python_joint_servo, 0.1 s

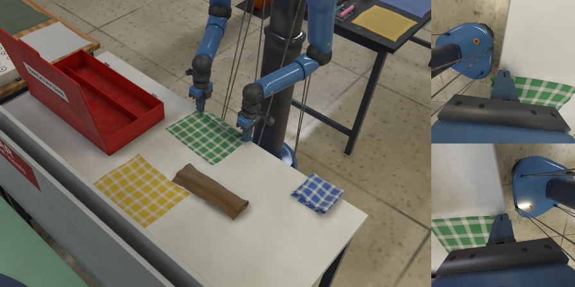R joints -29 -16 103 -1 -86 -61, 308 -93 17, 3 0 -100, -100 1 -3, 2. L joints -14 -19 106 0 -85 -77, 308 162 18, 3 0 -100, 100 -1 3, 2. Torso joints 828. Base. Camera 1357 899 1305, -53 -45 -72, -67 74 3
right.servo_j([-0.507, -0.274, 1.795, -0.018, -1.494, -1.058])
right.gripper.move(0.002)
left.servo_j([-0.237, -0.340, 1.848, -0.005, -1.481, -1.339])
left.gripper.move(0.002)
torso.move(0.828)
base.move(0.000, 0.000, 0.000)

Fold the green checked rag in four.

right.servo_j([-0.516, -0.285, 1.803, -0.019, -1.492, -1.049])
right.gripper.move(0.000)
left.servo_j([-0.239, -0.357, 1.860, -0.006, -1.467, -1.336])
left.gripper.move(0.000)
